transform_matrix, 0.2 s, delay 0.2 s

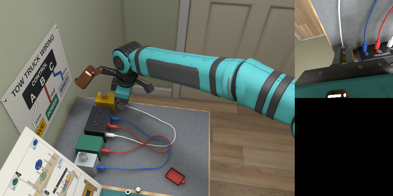R 528 -655 31, 16 -7 -99, 39 92 0, 11. Camera 601 22 780, -17 -67 -73, -97 24 0
matrix: -0.908 0.388 0.157 0.528 0.382 0.922 -0.066 -0.655 -0.170 0.000 -0.985 0.031; gripper: 0.011

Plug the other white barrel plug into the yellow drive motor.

matrix: -0.907 0.389 0.162 0.537 0.383 0.921 -0.071 -0.659 -0.177 -0.002 -0.984 0.031; gripper: 0.000
